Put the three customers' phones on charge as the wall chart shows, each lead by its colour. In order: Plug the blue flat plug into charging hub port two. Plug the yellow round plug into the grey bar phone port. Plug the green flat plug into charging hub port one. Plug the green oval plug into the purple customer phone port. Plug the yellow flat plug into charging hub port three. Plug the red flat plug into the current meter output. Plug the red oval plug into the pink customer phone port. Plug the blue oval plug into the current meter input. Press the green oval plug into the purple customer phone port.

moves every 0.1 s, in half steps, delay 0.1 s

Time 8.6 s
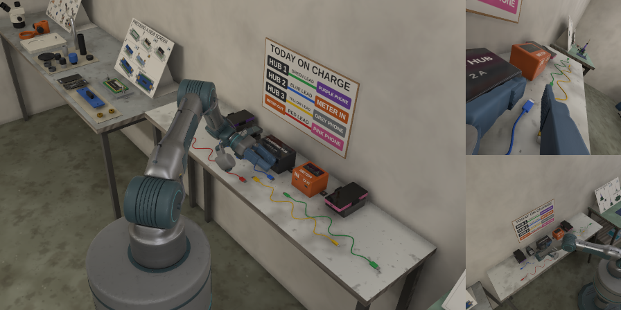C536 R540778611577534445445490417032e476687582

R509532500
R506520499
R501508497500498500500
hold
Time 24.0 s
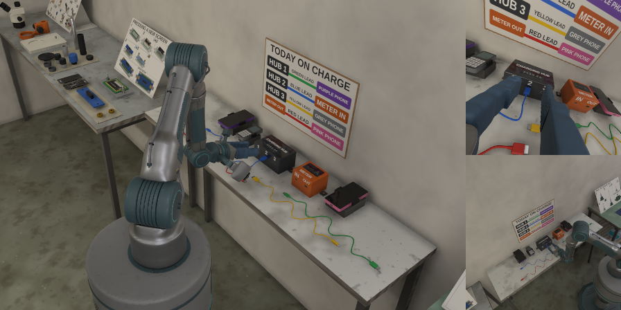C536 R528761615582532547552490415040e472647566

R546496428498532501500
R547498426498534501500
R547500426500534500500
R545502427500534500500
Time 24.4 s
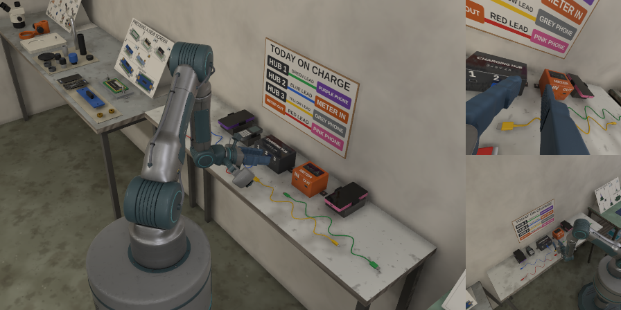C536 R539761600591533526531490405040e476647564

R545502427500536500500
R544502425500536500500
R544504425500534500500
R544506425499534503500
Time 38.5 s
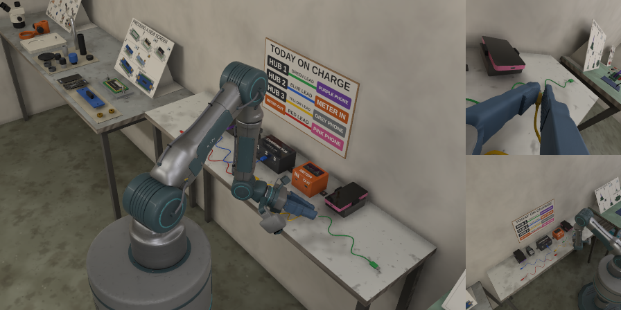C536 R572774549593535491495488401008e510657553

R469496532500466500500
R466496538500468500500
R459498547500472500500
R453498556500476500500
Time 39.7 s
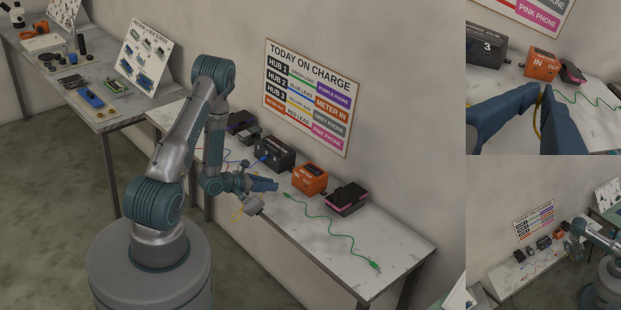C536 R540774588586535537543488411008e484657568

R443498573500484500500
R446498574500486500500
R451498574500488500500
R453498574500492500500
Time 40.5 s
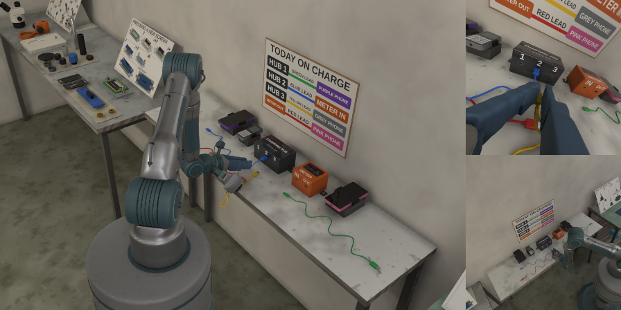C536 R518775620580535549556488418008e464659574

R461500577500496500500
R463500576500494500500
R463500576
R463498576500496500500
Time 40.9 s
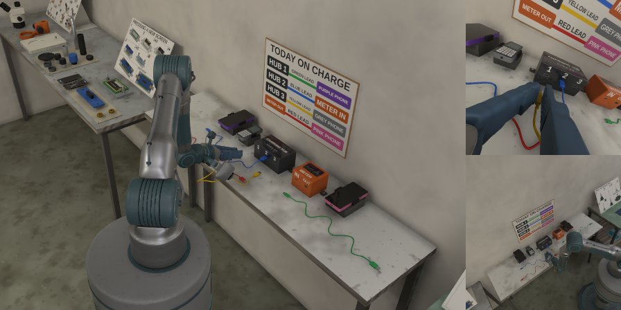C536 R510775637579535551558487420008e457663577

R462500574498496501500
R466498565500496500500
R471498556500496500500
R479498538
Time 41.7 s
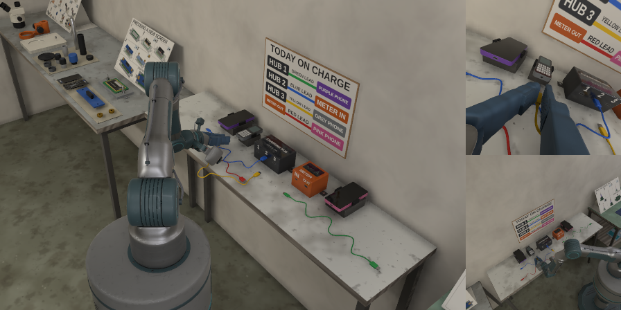C536 R499776658577535553560486421008e451668579

hold
R507496501
R514498506500498500500
R523500513
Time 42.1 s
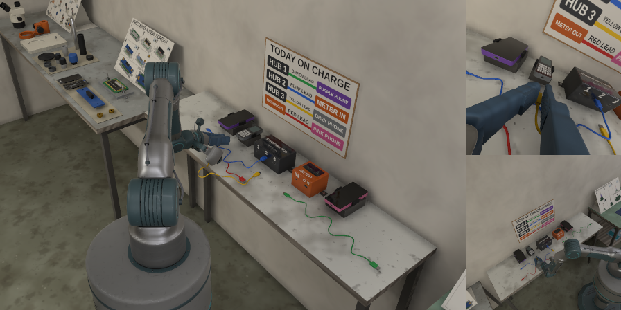C536 R500776658577535553561486422008e452669580

R525500518503498501500
R525498518
R524496515
R517496511
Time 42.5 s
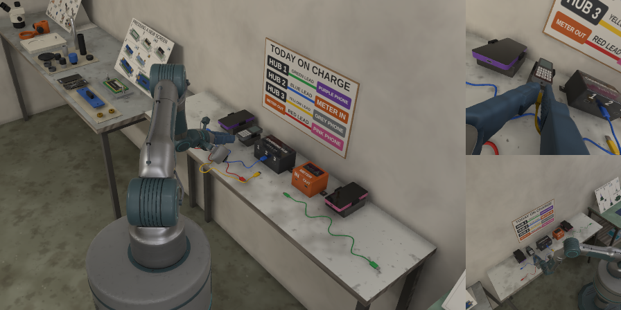C536 R506776662576535555562487422008e456671580

R508496507
R503496501
hold
hold
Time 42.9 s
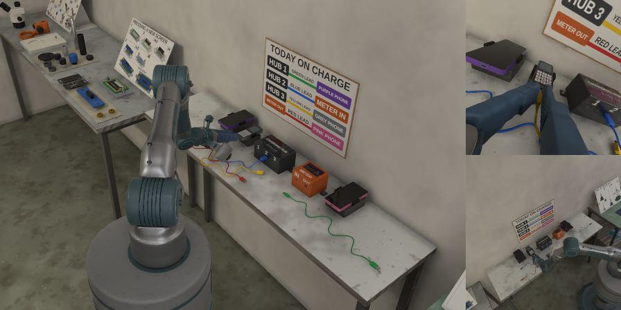C536 R508776664576535555562487422008e457671580

hold
hold
R500498500499500498500
R503498501
R504498503
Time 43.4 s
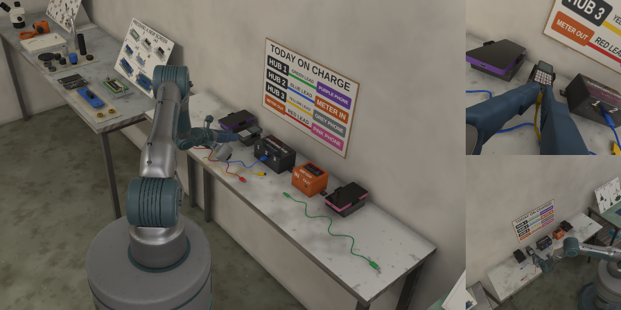C536 R508777664576535554562486423008e457672581

R505496502
R505496502
R505496502
R505496504
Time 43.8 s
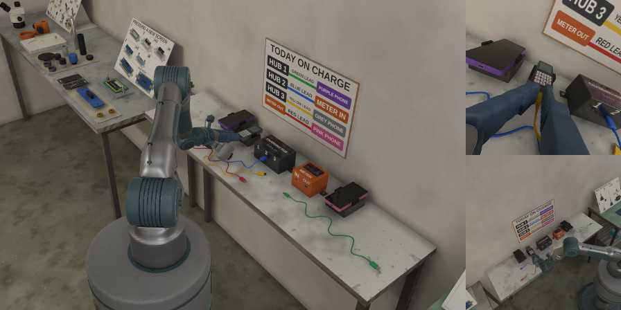C536 R509777665576535554562486423008e458672581

R504496503
R504496503
hold
hold
hold
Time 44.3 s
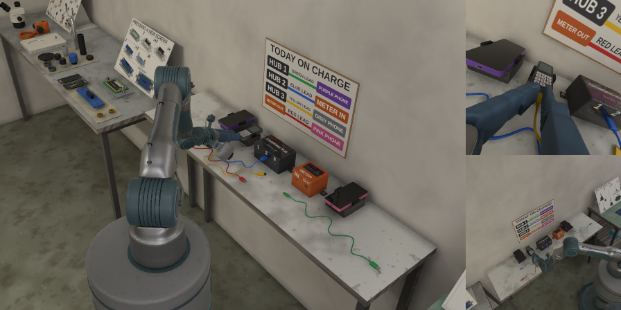C536 R509777666576535554562486423008e458673581

R505496502
R507496505
R507496505
R507496505
R507496505
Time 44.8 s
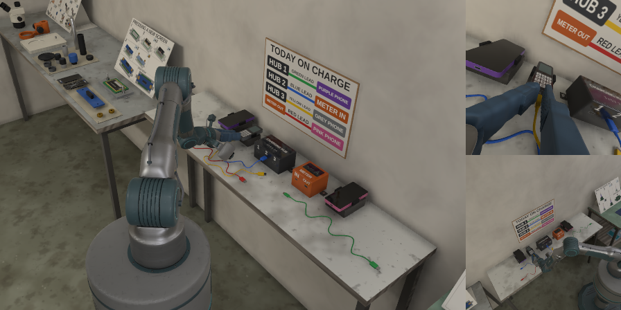C536 R511777666576535554562486423009e459673581

R507496505
R507496505
R507496505
R510496506
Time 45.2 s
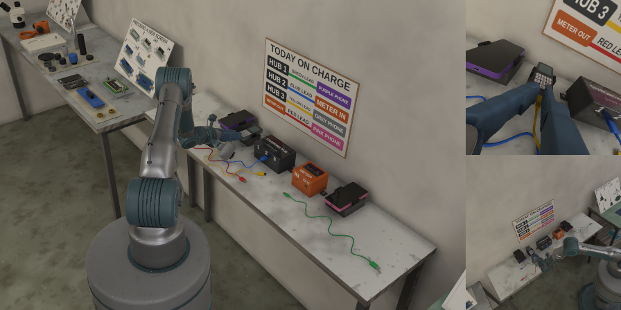C536 R511777667576535554562486422008e459673581

R511496508
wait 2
R502496499
R503496501
hold
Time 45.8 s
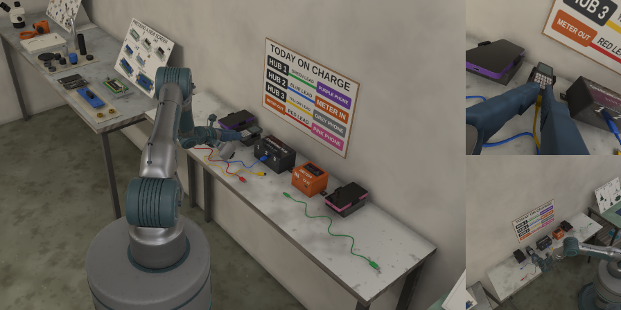C536 R511777667576535554562486423008e459673581

R503496501502500499507
R504496500
R504496498
R501496497506500499500
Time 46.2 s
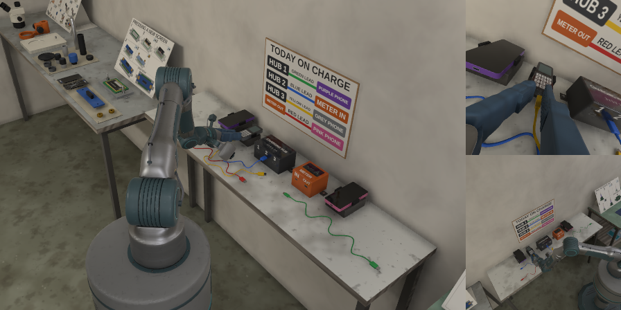C536 R511777667576535555562486423015e459673581

R498496496512500498500
R495496494517500498500
R492496493517500498485
hold
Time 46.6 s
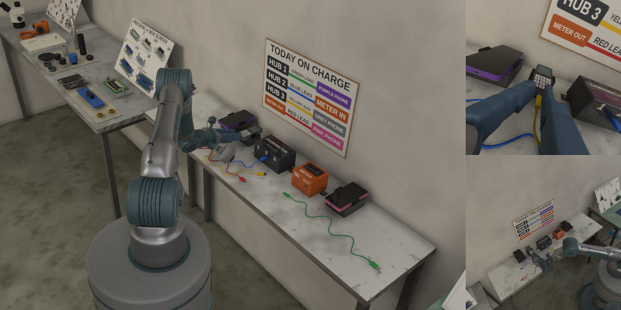C536 R510777666576528558562494421015e459675582

R495496498
R497496499
hold
hold
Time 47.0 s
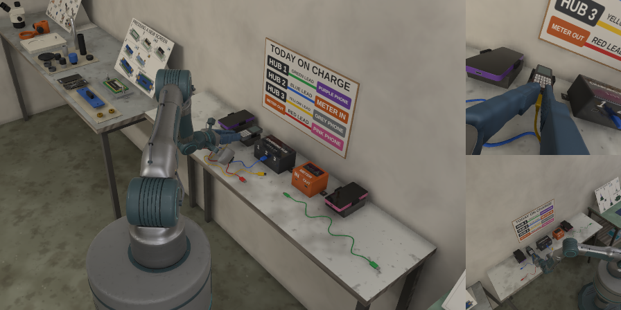C536 R510777666577528558562495421007e458676582

R501496502
R505496504
R508496507
R509496509
R509496509
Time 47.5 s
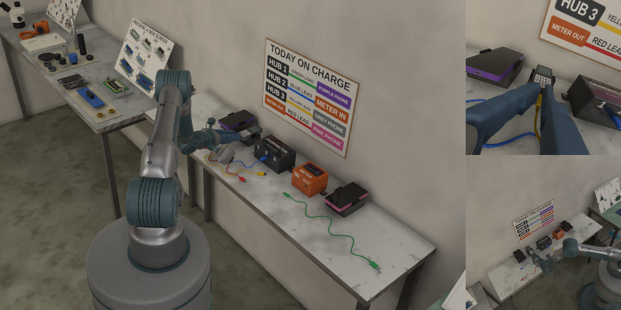C536 R510777666577528558561494421007e459676582

R509496509
R509496509
hold
R510496511
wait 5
R501498502
R501496502
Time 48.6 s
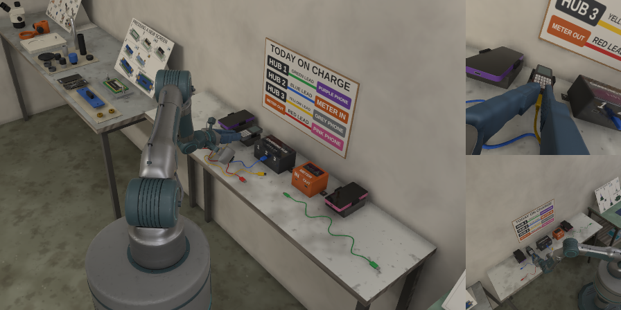C536 R510777666577528558561494421007e459676582

hold
R501496502502498499510
R503496501502498499507
R504496498
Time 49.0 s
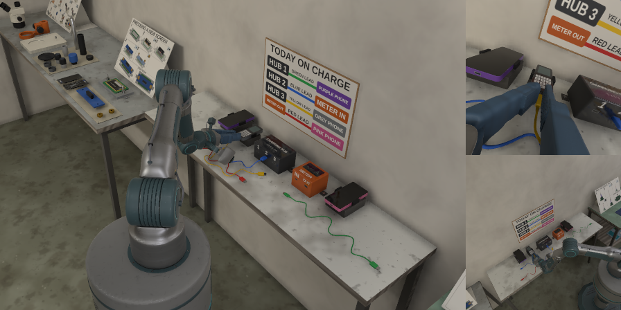C536 R510777666577528558562494422008e459676582

R499496498504500495500
R495496494507498492500
R489496492509498491500
R489496492509498491500
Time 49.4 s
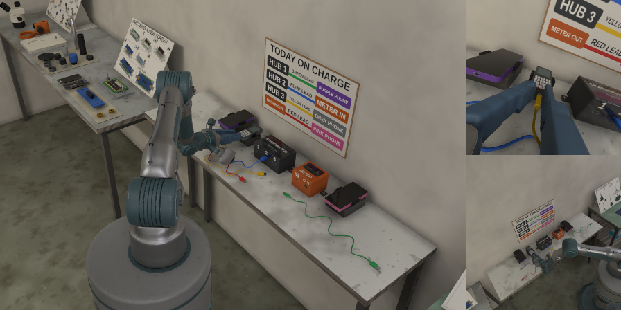C536 R510776666577523560562495422015e458678583

hold
R496496497
R497496499502500499500
hold
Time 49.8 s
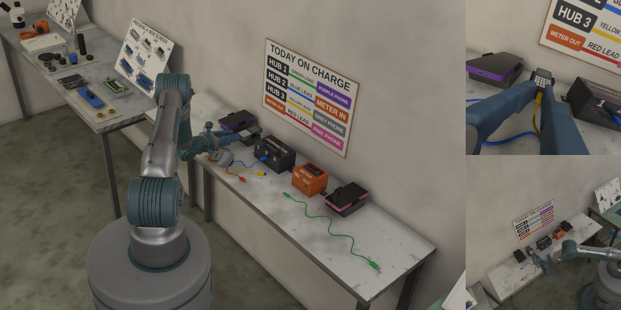C536 R509777665577518561562495422015e458680583

hold
R498496496
R499496494
hold
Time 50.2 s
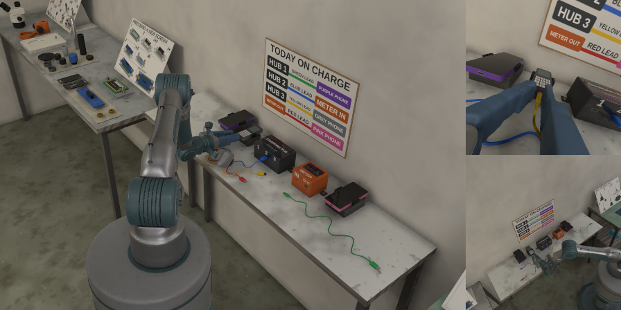C536 R509776665577518561562496422015e458680583

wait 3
R501498497500500500494
hold
hold
R498496496
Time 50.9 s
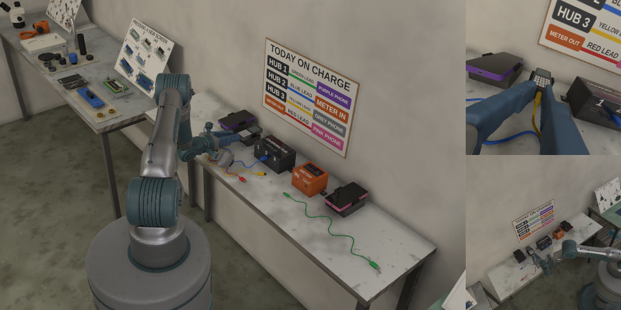C536 R509777665577518561562496422009e458680583

hold
hold
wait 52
R500496500
R505496502
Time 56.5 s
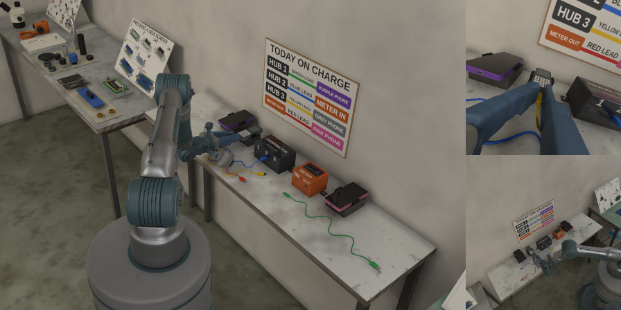C536 R509777665577518561562496422009e458680583

R510496506
R513496507
R509496504500500500491
R505496502
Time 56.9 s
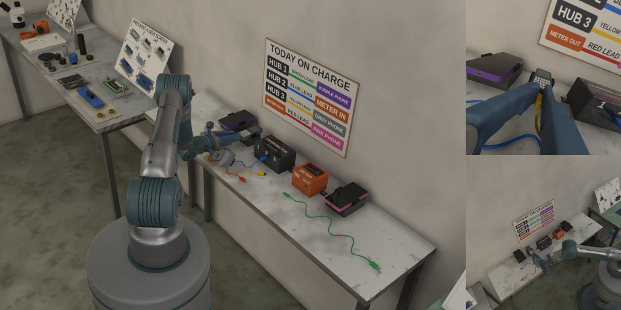C536 R511777666577518561563495422009e459680583

R505496502
R508496503
hold
R509496504
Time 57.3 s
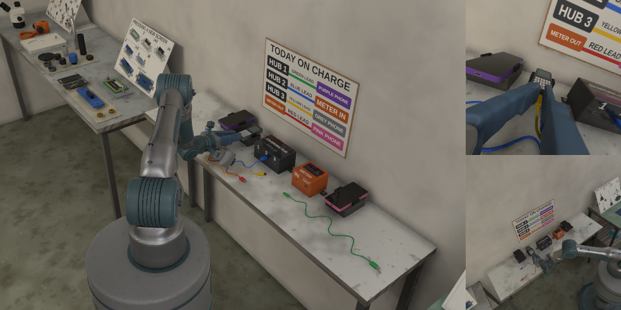C536 R511777666577519561563495422008e459680583

hold
R511496503
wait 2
R502496499
hold
R504496498
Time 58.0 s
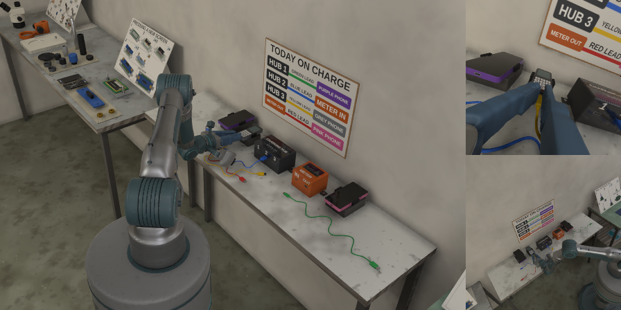C536 R511777666577519561563495422007e459680583

R504496498502500499510
R504496495502500499507
R503496494
R497496490501502497500
